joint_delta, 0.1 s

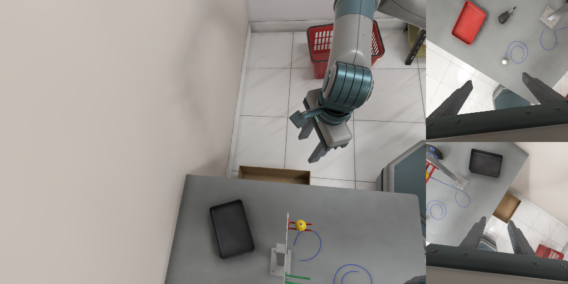R joints 128 40 -111 86 -72 94 -121, 661 -310 291, 15 -10 -98, -31 -95 5, 56. L joints 114 20 -99 72 -69 96 -129, 690 119 238, 0 0 -100, 0 -100 0, 128. Torso joints 590. Camera 931 -74 1053, -9 -46 -88, -83 53 -19

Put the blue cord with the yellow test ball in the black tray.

R501407503430486498601500 L501509500507501504498500
